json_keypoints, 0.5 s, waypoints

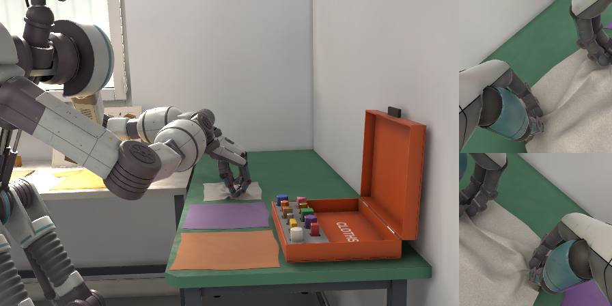R 444 479 27, 0 0 -100, 81 58 0, 0, tips 22 59 151, 30 78 154, 6 72 154. L 379 634 27, 0 0 -100, -96 -26 0, 0, tips 23 -53 153, 30 -74 154, 6 -64 155. Camera 1138 -1027 461, -42 89 -18, 91 42 -4
{"right": {"points": [444.6, 478.6, 146.9, 436.2, 472.7, 26.9, 452.5, 484.4, 26.9], "thumb": [22.3, 59.5, 150.8], "index": [29.7, 78.2, 153.6], "middle": [5.8, 72.3, 153.9]}, "left": {"points": [378.8, 633.7, 146.8, 368.9, 631.0, 26.9, 388.2, 636.3, 26.8], "thumb": [22.8, -52.7, 153.4], "index": [30.0, -73.6, 153.7], "middle": [5.8, -64.1, 155.3]}}

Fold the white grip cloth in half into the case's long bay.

{"right": {"points": [441.6, 477.6, 166.9, 434.3, 472.0, 46.8, 450.6, 483.6, 47.0], "thumb": [22.5, 63.7, 149.2], "index": [29.6, 75.9, 153.3], "middle": [6.0, 69.6, 152.9]}, "left": {"points": [378.9, 634.0, 166.8, 368.8, 631.0, 46.9, 388.0, 636.3, 46.8], "thumb": [22.3, -64.4, 149.4], "index": [29.8, -69.8, 152.9], "middle": [6.0, -58.0, 152.2]}}
